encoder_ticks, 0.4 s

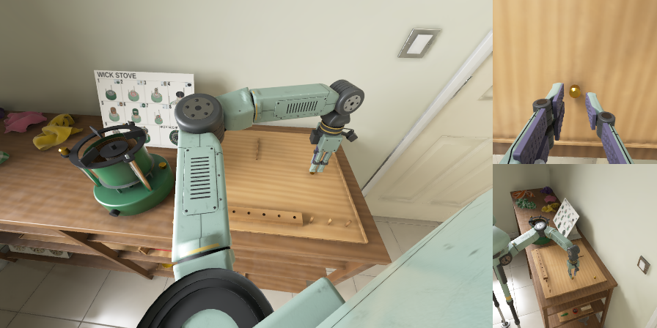R joints 12 107 89 94 73 90 15, 490 -460 61, 0 0 -100, 85 -52 0, 28. Torso joints 605. Base. Head -28 46. Camera 227 -38 506, 61 -33 -72, -47 -88 0
2180,3263,3062,3119,2880,3067,2224,28,605,0,0,2048,1730,2572

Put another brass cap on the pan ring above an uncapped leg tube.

2179,3246,3080,3132,2899,3047,2218,28,605,0,0,2048,1730,2572
